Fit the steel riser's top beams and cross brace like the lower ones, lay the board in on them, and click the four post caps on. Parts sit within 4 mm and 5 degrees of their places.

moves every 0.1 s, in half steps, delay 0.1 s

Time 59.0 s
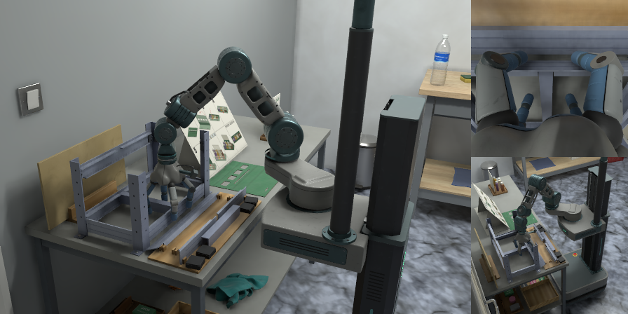C522 R444689598500600500406500465110t500435658i564500658m500565658r436500658e496573603

R500510500
R500512500
R500512500
R500512500
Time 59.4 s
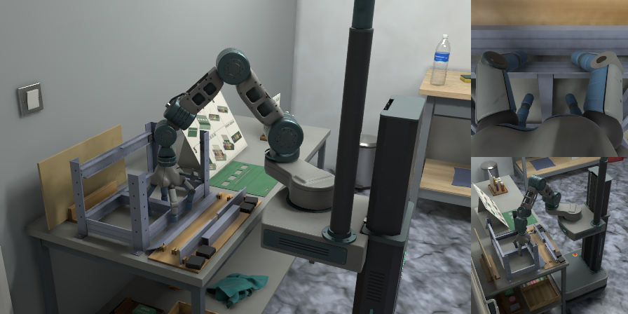C522 R444691598500600500406500465110t500435658i564500658m500565658r436500658e494574603

R502512500
R504510499
R507508496
R509510496
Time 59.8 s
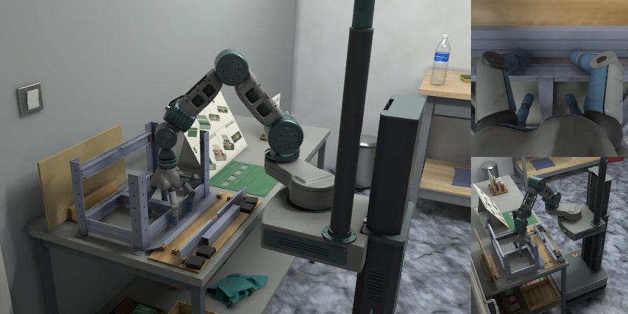C522 R445693598500600500406500465110t500436658i564500658m500565658r436500658e494575603

R513512495
R515514495
R515514495
R517516492
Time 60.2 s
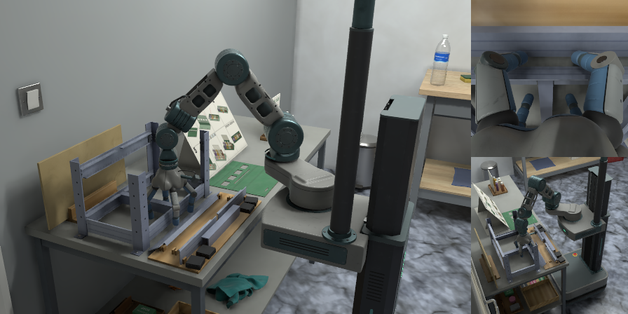C522 R446693597501600500406500465110t500436657i564500657m500565658r436500658e494575603

R521516492
R524516489
R526516489
R524516489t500497500i503500500
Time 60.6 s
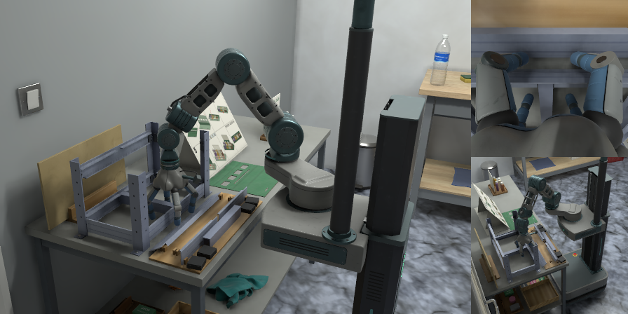C522 R447693597501600499406501465108t500438657i562500657m500565658r436500658e495574603

R527516490t500496500
R527516490i504500501
R525516491t500494501i505500501
R525516491i506500501
